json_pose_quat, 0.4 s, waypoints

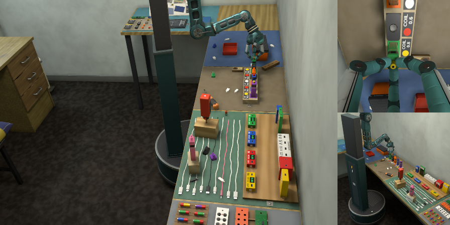R 395 -80 126, 0 -2 -100, -71 71 -1, 10, tips 0 -14 151, 11 6 150, -11 6 151. Base. Camera -112 -1834 1148, -1 79 -61, 99 -7 -10
{"arm": {"position": [0.395, -0.080, 0.126], "rotation": [0.005, 0.384, -0.923, 0.008], "gripper": 0.010, "thumb": [0.000, -0.014, 0.151], "index": [0.011, 0.006, 0.150], "middle": [-0.011, 0.006, 0.151]}, "base": [0.000, 0.000, 0.000]}

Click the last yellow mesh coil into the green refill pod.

{"arm": {"position": [0.396, -0.080, 0.137], "gripper": 0.016, "thumb": [0.000, -0.018, 0.152], "index": [0.014, 0.008, 0.151], "middle": [-0.014, 0.008, 0.152]}, "base": [0.000, 0.000, -0.001]}
